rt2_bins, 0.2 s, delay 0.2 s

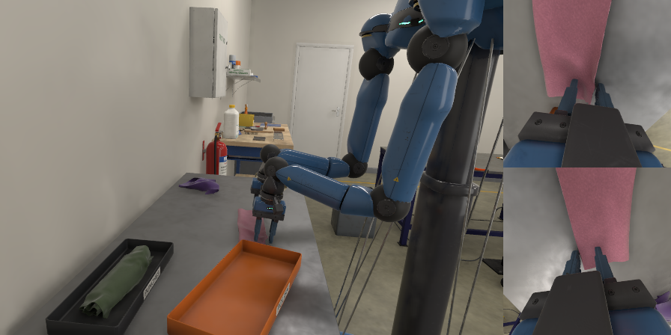R 449 -154 15, 12 1 -99, 99 10 12, 30. L 425 58 15, 11 1 -99, -99 -6 -11, 36. Base. Camera 417 973 469, 6 -97 -24, -100 -8 5

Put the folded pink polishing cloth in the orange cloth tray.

0 129 128 128 128 128 128 202 130 128 128 128 128 128 183 128 128 128
